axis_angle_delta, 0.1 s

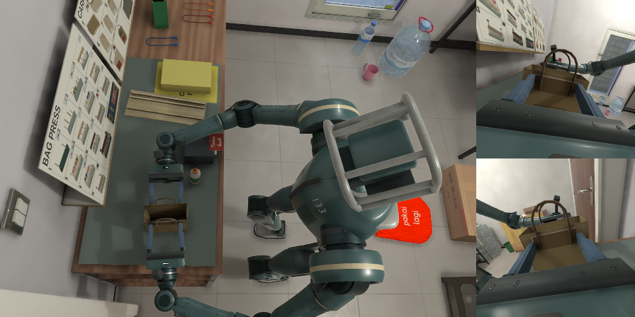R 533 -13 144, -8 100 0, 100 8 0, 79. L 527 74 152, 8 -99 14, -100 -8 0, 79. Base. Camera 436 310 1259, -11 -40 -91, -99 0 12

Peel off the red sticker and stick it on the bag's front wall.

right position: 0.2 -1.1 0.0; rotation: 0.72 -0.17 0.67 0.1
left position: -0.2 1.1 0.0; rotation: 0.56 -0.13 0.82 0.1
base: 0.0 0.0 0.0
